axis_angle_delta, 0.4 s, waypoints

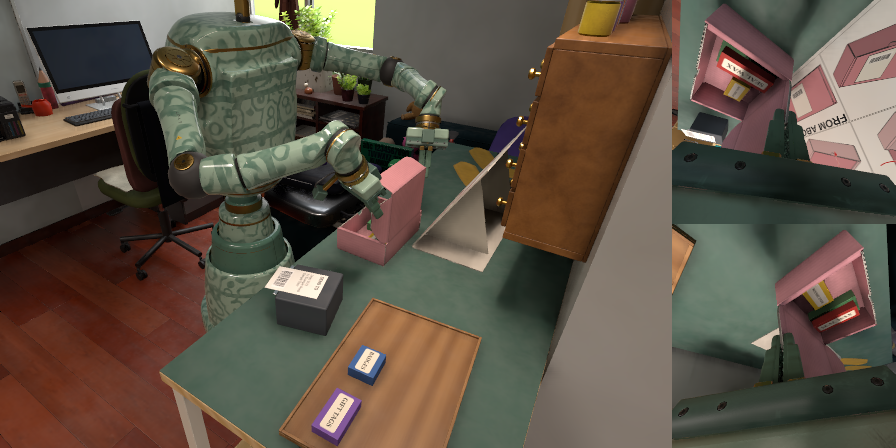R 568 -140 165, 24 45 -86, -89 46 -1, 2. L 576 126 164, 21 -45 -87, 91 42 0, 2. Base. Camera 926 -889 629, -45 73 -52, 84 54 2

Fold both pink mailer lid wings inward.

right position: -1.0 0.7 0.0; rotation: 0.02 0.01 -1.00 16.3; gripper: 0.0
left position: -0.9 -0.6 -0.1; rotation: 0.02 0.00 1.00 16.1; gripper: 0.0
base: 0.0 0.0 0.0
